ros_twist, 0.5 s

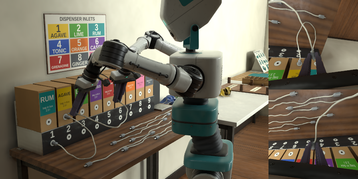R 448 -95 1052, 33 -26 -91, 59 80 -1, 16. L 550 184 1053, 43 5 -90, 2 100 7, 16. Base. Camera -105 1463 1451, 28 -94 -21, -96 -28 -1

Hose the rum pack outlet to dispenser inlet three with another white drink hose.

right_twist: {linear: {x: 0.117, y: 0.183, z: -0.049}, angular: {x: 0.01, y: 0.00, z: 0.46}}
right_gripper: {position: 0.000}
left_twist: {linear: {x: 0.070, y: 0.055, z: -0.026}, angular: {x: 0.04, y: 0.00, z: -0.54}}
left_gripper: {position: 0.000}
cmd_vel: {linear: {x: 0.000, y: 0.000}, angular: {z: 0.000}}
